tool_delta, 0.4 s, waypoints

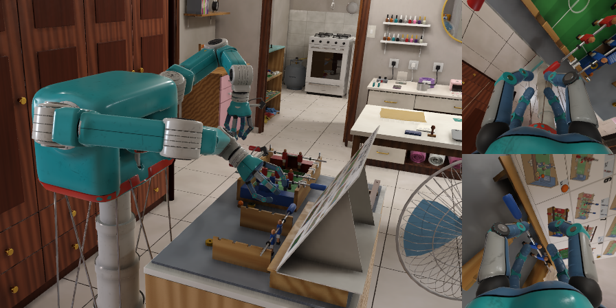R 149 537 1230, 76 53 -38, -19 -38 -91, 44, tips 0 -29 123, 28 0 123, 0 29 123, -29 0 123. L 45 492 1598, -1 100 1, 93 1 -37, 27, tips 0 20 123, 20 0 123, 0 -20 123, -20 0 123. Base. Camera 675, 1 33 94, 100 -4 0

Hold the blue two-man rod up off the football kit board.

R508479504504495551499t500500500i500500500m500500500r500500500 L500500500500500500499t500500500i500500500m500500500r500500501 B500500500
